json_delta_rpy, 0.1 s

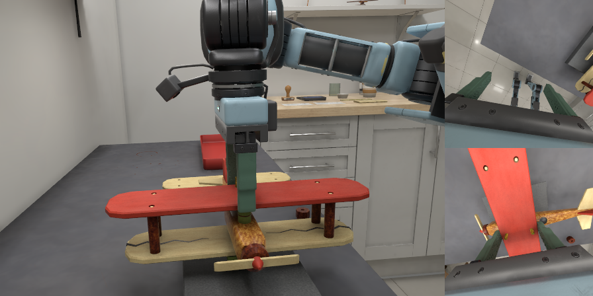R 539 -141 133, 0 0 -100, -24 -97 0, 74. L 445 169 202, 0 0 -100, 0 -100 0, 110. Base. Camera 713 254 288, -35 -91 -22, -93 36 -3

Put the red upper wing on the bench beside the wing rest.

{"right": {"position": {"x": -0.2, "y": -0.1, "z": 2.4}, "grip": 0.62}}
